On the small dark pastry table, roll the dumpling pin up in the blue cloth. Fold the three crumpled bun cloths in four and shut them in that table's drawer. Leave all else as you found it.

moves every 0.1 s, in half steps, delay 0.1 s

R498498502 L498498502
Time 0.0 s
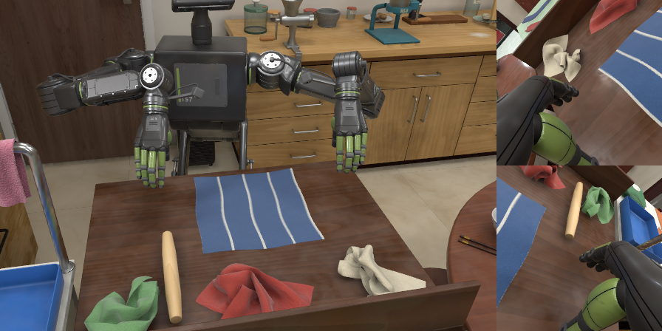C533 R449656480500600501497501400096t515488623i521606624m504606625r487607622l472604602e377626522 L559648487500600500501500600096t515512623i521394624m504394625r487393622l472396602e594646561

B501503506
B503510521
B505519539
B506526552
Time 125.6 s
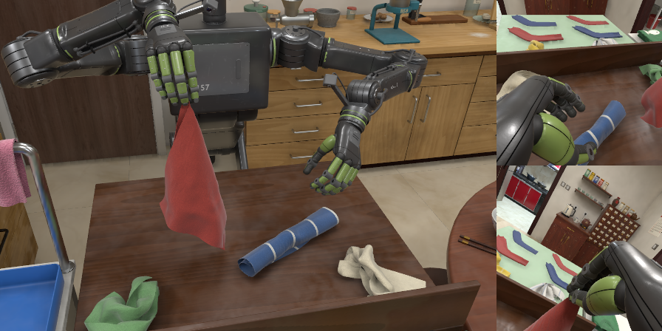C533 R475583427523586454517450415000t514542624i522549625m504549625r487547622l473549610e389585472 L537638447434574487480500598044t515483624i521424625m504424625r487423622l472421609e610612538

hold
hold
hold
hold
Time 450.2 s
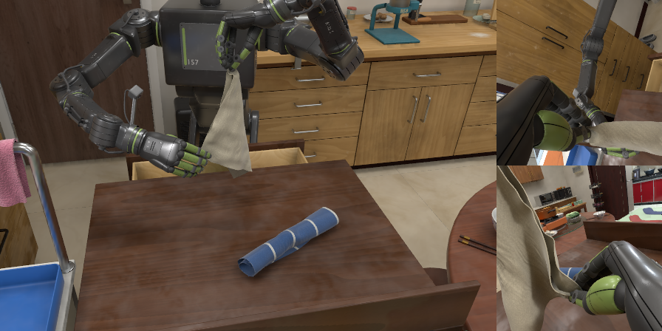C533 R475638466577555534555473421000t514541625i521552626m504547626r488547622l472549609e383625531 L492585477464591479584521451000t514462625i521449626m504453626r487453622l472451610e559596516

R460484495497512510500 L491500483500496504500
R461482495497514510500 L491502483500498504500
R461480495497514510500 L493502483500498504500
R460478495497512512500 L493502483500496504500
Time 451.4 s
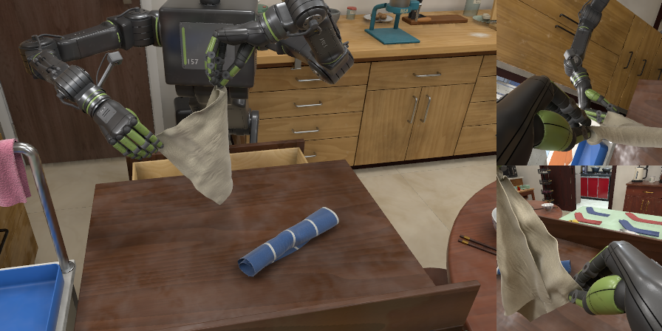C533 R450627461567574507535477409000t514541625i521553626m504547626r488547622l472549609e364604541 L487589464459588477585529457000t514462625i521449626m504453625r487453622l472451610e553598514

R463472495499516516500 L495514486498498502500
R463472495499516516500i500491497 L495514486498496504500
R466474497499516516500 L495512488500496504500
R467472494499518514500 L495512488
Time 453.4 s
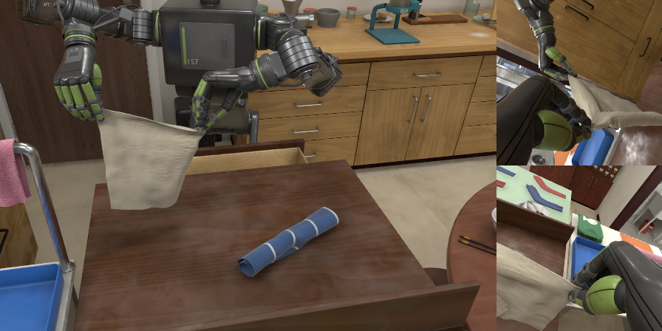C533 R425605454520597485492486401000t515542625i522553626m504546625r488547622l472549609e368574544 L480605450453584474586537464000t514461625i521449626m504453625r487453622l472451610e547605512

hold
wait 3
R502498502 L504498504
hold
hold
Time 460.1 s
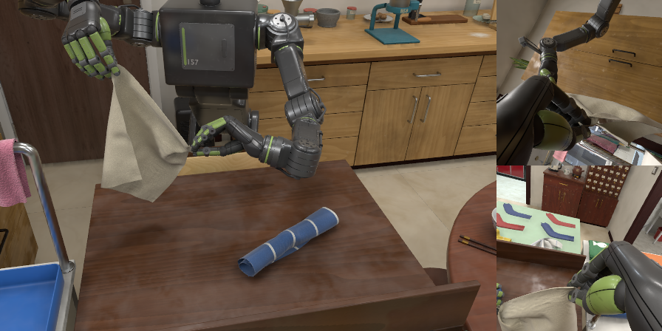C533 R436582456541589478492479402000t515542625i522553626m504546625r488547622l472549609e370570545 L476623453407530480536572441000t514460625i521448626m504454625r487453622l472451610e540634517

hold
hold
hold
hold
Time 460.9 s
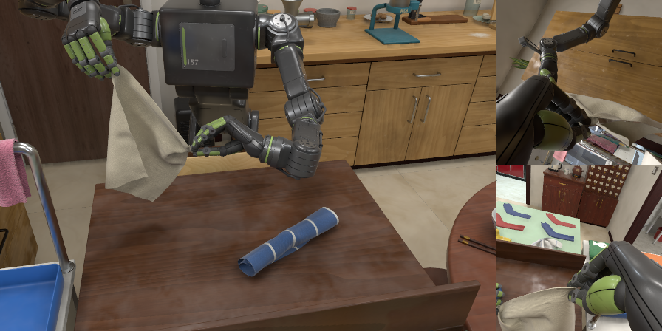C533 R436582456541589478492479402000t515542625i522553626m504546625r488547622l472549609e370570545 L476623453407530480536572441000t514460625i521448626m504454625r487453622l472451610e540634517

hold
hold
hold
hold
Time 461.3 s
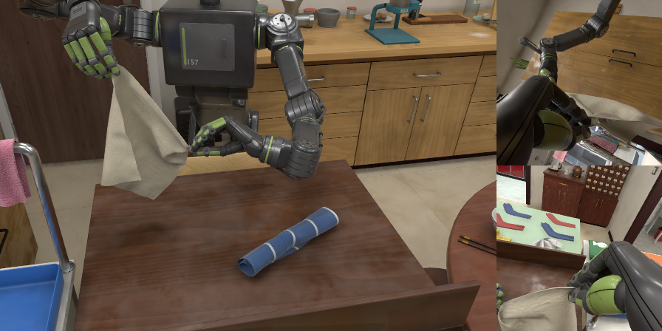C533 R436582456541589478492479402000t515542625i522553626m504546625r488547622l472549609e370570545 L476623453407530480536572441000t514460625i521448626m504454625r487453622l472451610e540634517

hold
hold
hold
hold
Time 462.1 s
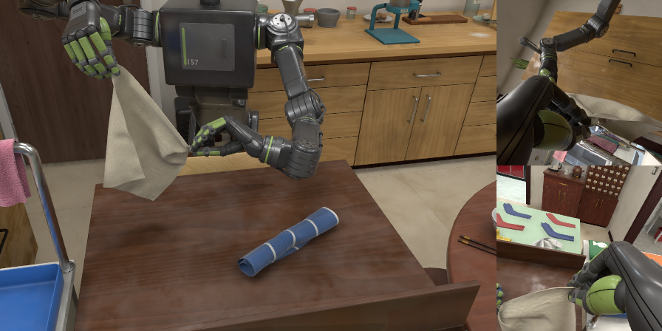C533 R436582456541589478492479402000t515542625i522553626m504546625r488547622l472549609e370570545 L476623453407530480536572441000t514460625i521448626m504454625r487453622l472451610e540634517

hold
hold
R496500502500500502500 L502494502
R490506503 L504490502
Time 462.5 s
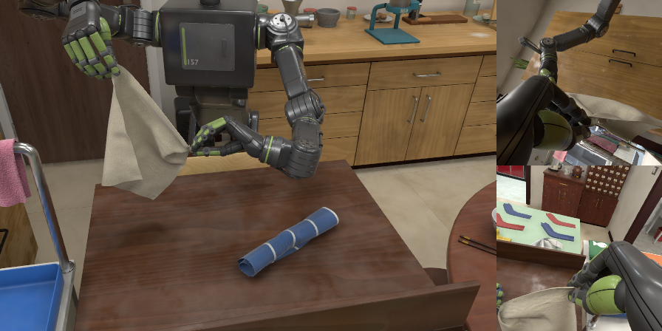C533 R436582456541589478492479402000t515542625i522553626m504546625r488547622l472549609e370570545 L476623453407530480536572441000t514460625i521448626m504454625r487453622l472451610e540634517

R484510505500502504500 L508484503
R480514506502502506500 L508482505
R478518506502500506500e492500507 L508478505
R478522506502500506500 L510476503
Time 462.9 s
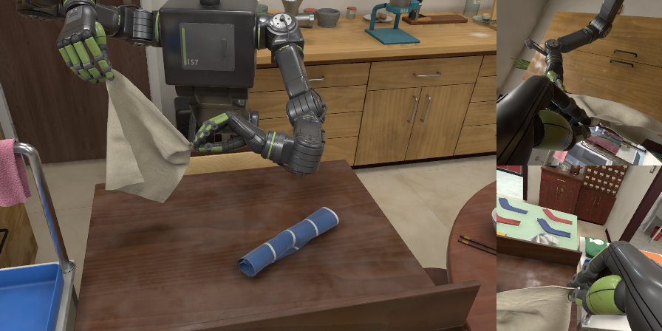C533 R432585456538590479492480402000t515542625i522553626m504546625r488547622l472549609e368571546 L477620453407531480537572441000t514460625i521448626m504454625r487453622l472451610e541633517

R479522508503502508500 L510474503
R480526506503502508500 L510474505
R484526505503500508500 L508474503
R486526505503500508500 L508474503
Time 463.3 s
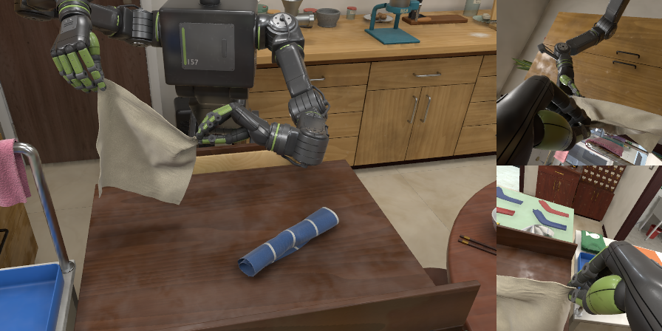C533 R427591457533592480492482402000t515542625i522553626m504546625r488547622l472549609e366571548 L479615453407531480537572441000t514460625i521448626m504454625r487453622l472451610e542632517

R488526505505502508500 L506474504
R490528505505502508500 L506474504e508488499
R492530505503502510500 L506474504e510486497
R492530503503502510500 L506474504
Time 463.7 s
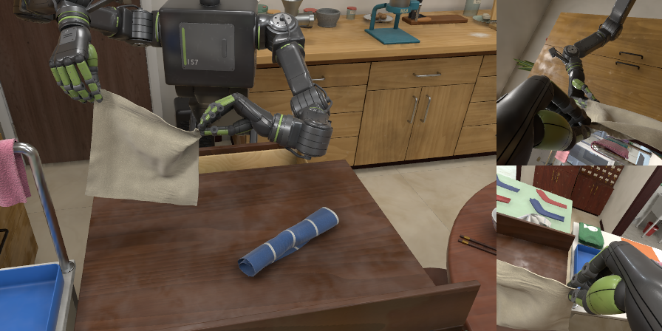C533 R424597458527595482492484402000t515543625i522553626m504546625r488547622l472549609e365573548 L481610453407531480537572441000t514460625i521448626m504454625r487453622l472451610e544630516

R494528502503502510500 L506474504
R496526504503500508500 L504478504
R498520504502500506500 L504482504
R500514502 L502486504
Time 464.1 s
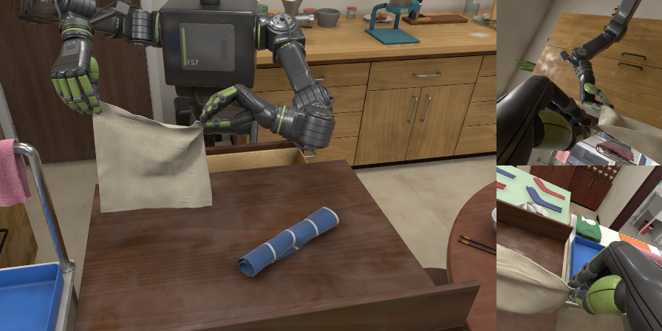C533 R423604458521597484492486401000t515543625i522553626m504546625r488547622l472549609e365574547 L482605453407531480537572441000t514460625i521448626m504455625r487453622l472451610e545628515

R502506502500500502500
hold
L500496502
hold
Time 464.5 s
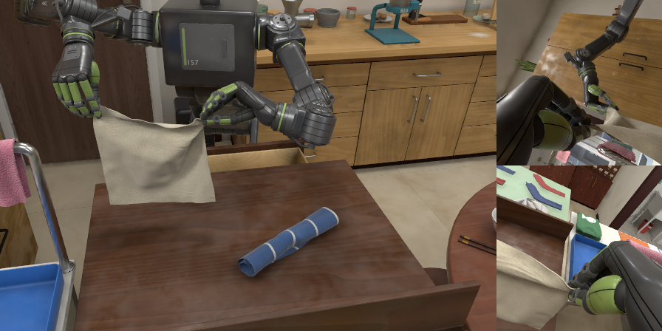C533 R423605458520597485492486401000t515543625i522553626m504546625r488547622l472549609e365575547 L482604453407531480537572441000t514460625i521448626m504455625r487453622l472451610e545627515

hold
hold
hold
hold
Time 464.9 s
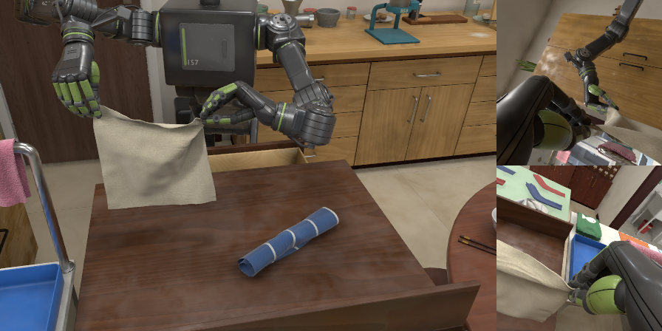C533 R423605458520597485492486401000t515543625i522553626m504546625r488547622l472549609e365575547 L482604453407531480537572441000t514460625i521448626m504455625r487453622l472451610e545627515

L502498504
hold
hold
hold
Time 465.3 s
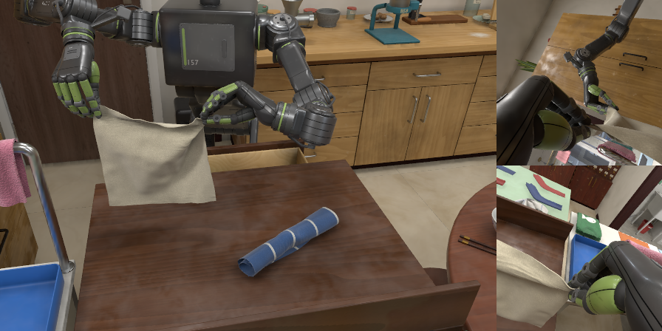C533 R423605458520597485492486401000t515543625i522553626m504546625r488547622l472549609e365575547 L482604453407531480537572441000t514460625i521448626m504455625r487453622l472451610e545627515

hold
hold
hold
hold
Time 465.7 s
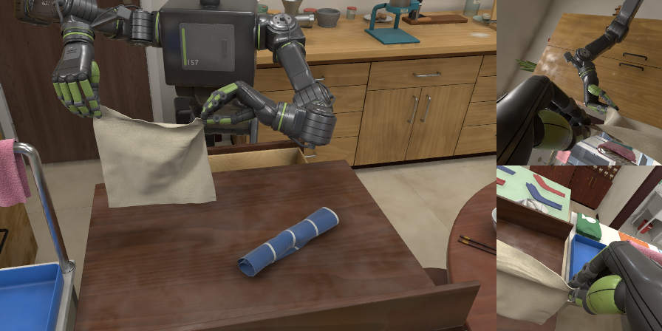C533 R423605458520597485492486401000t515543625i522553626m504546625r488547622l472549609e365575547 L482604453407531480537572441000t514460625i521448626m504455625r487453622l472451610e545627515

hold
hold
hold
hold
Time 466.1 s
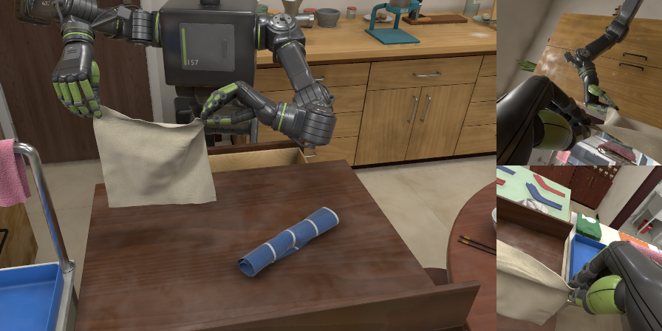C533 R423605458520597485492486401000t515543625i522553626m504546625r488547622l472549609e365575547 L482604453407531480537572441000t514460625i521448626m504455625r487453622l472451610e545627515

hold
hold
hold
B500493509
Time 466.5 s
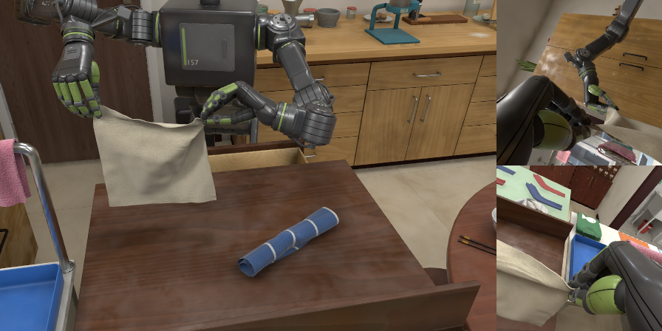C533 R423605458520597485492486401000t515543625i522553626m504546625r488547622l472549609e365575547 L482604453407531480537572441000t514460625i521448626m504455625r487453622l472451610e545627515

B499481525
B499467544
B499457556
B499452562
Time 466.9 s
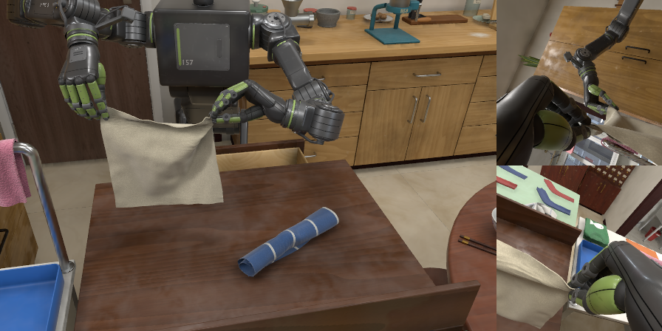C533 R428605455521597486501486401000t515543625i522553626m504546625r488547622l472549609e362575541 L487604456409530471542572444000t514460625i521448626m504455625r487453622l472451610e544627521

B499454560
B499461551
B499473536
B500487518
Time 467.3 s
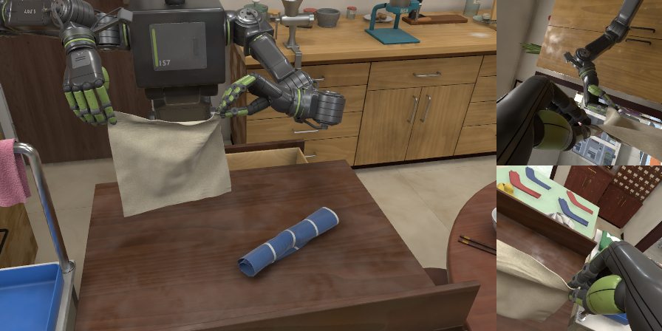C533 R432606450523597490518486403000t515543625i522553626m504546625r488547622l472549609e355575523 L490604461415531457551572452000t514460625i521448626m504455625r487453622l472451610e537627536

hold
hold
hold
hold
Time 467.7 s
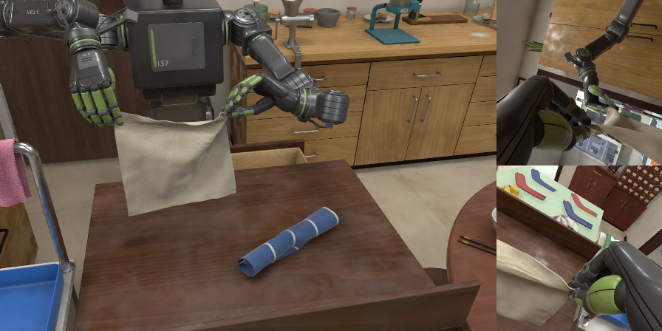C533 R435605450523597491519486403000t515543625i522553626m504546625r488547622l472549609e355575520 L493604461416530455551572453000t514460625i521448626m504455625r487453622l472451610e537627538

hold
hold
L500498502
hold
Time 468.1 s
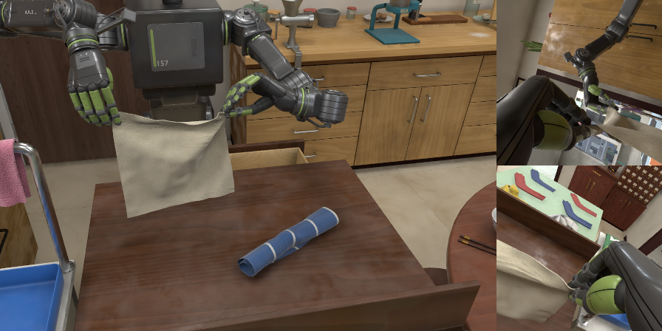C533 R434605450523597490519486403000t515543625i522553626m504546625r488547622l472549609e355575520 L492604461416531455551572453000t514460625i521448626m504455625r487453622l472451610e536627538

hold
hold
hold
hold
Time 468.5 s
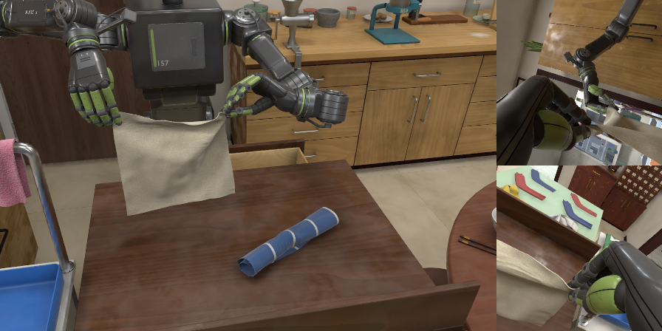C533 R434605450523597491519486403000t515543625i522553626m504546625r488547622l472549609e355575520 L492604461416531455551572453000t514460625i521448626m504455625r487453622l472451610e536627538

hold
hold
hold
hold
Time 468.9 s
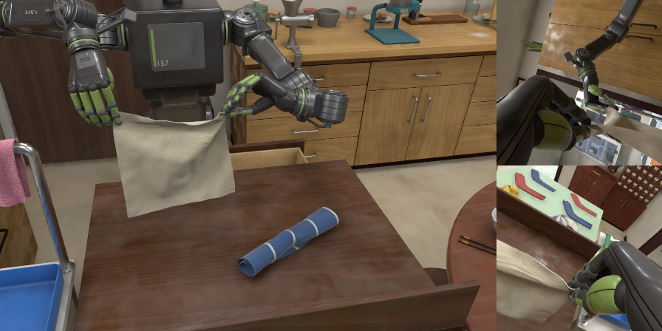C533 R434605450523597491519486403000t515543625i522553626m504546625r488547622l472549609e355575520 L492604461416531455551572453000t514460625i521448626m504455625r487453622l472451610e536627538

hold
hold
hold
hold
R500504500 L500504500
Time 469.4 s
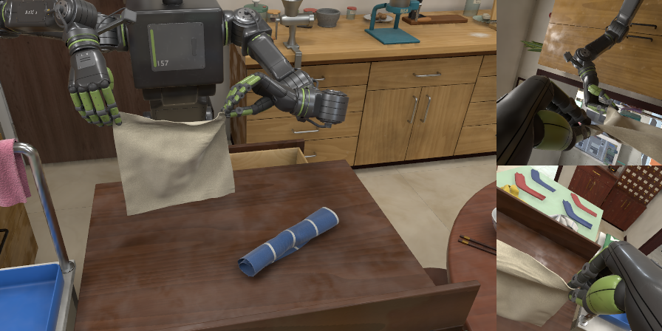C533 R434605450523597490519486403000t515543625i522553626m504546625r488547622l472549609e355575520 L492604461416531455551572453000t514460625i521448626m504455625r487453622l472451610e536627538

R501510496 L502512498
R499520494 L503520496
R499526494 L503524495
R499530494 L503528495502500498500
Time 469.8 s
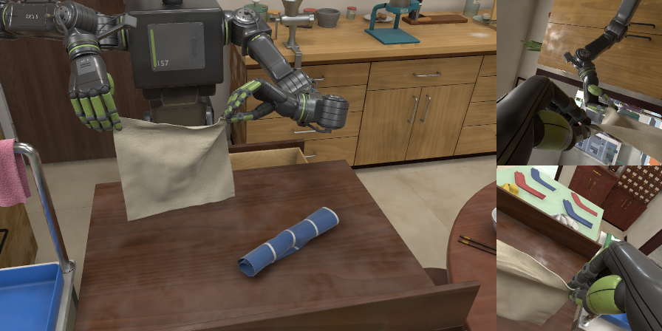C533 R434609448523597491519486403000t515543625i522553626m504546625r488547622l472549609e355576519 L493608460416531455551572453000t514460625i521448626m504455625r487453622l472451610e536627538

R501528496 L503530496
R500528498 L502530498500498498500
R500526500 L502530502500498498500
R500524502 L501524504
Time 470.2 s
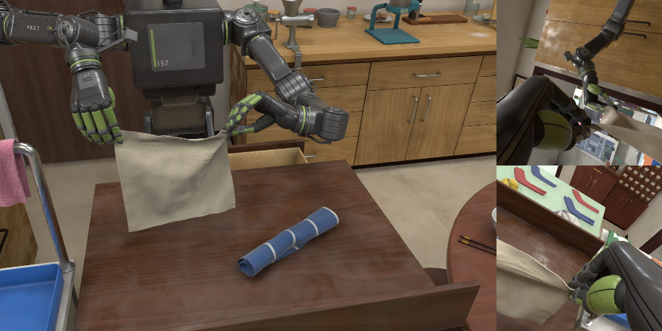C533 R434615447523597490519486403000t515543625i522553626m504546625r488547622l472549609e354579518 L493615459417532455552572454000t514460625i521448626m504455625r487453622l472451610e534628537

R499520506 L501522504502500498500
R498518510 L500520508
R497516514502500500500 L497518514501498496500
R496514520 L496514518501498496500
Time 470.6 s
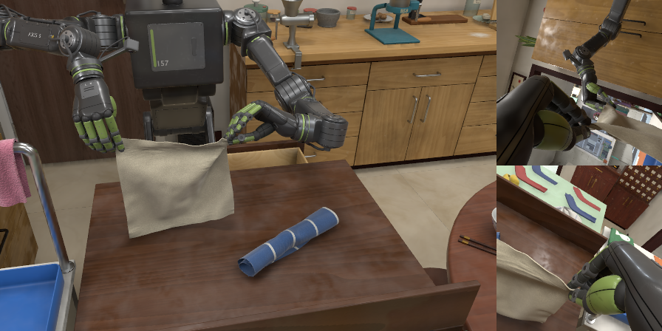C533 R434620448523597491519486403000t515543625i522553626m504546625r488547622l472549609e353581518 L493620459417533455553572455000t514460625i521448626m504455625r487453622l472451610e534631538

R495512525e491498506 L497514524
R494512529 L496512530502498498500
R496510532502500500500 L494512531
R493512535 L493512535502500498500e521528529
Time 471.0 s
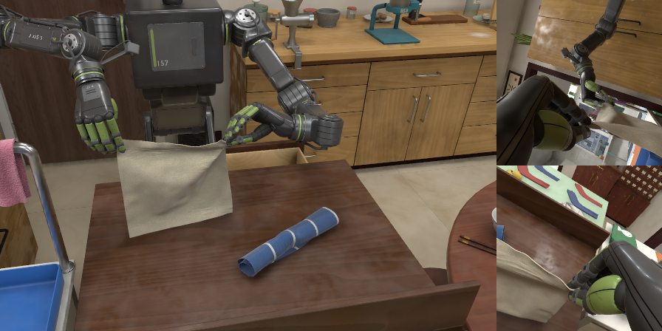C533 R433623453523597491519487403000t515543625i522553626m504546625r488547622l472549609e351581520 L492623464419536454555571457000t514460625i521448626m504455625r487453622l472451610e537637543

R493512537 L493512537503500496500
R492510539502500500500 L492510539
R494508540 L492510539500498498500
R493510537 L492510539500498498500
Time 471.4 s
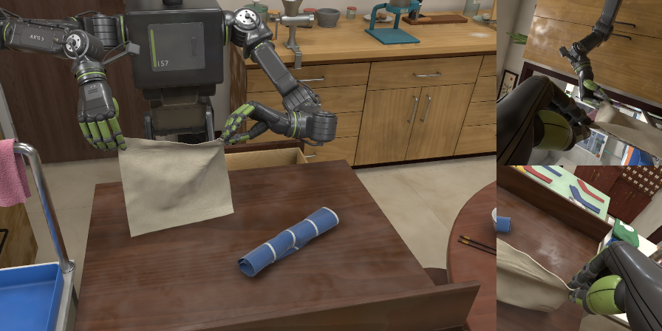C533 R431626461523597493519488403000t515543625i522553626m504546625r488547622l472549609e347583522 L491626472420538454557571458000t514460625i521448626m504455625r487453622l472451610e542644550

R493512537 L494510540
R493512537502500500500 L493510537500500498500
R493512535e488500510 L493512537503500496500
R494512531e488500510 L493512533503500496500
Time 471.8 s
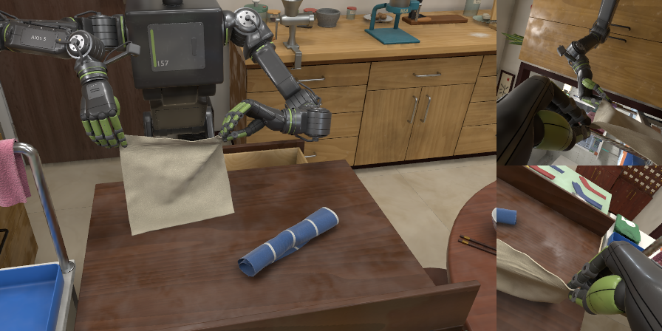C533 R430629469523597494519489402000t515543625i522553626m504546625r488547622l472549609e343584525 L489629480421540454559570459000t514460625i521448626m504455625r487453622l472451610e545650557

R494514529e490504508 L494514531503500496500
R494516529 L494516531503498496500
R494514529502500500500 L494514529503498496500
R494514529 L494514529503498496500
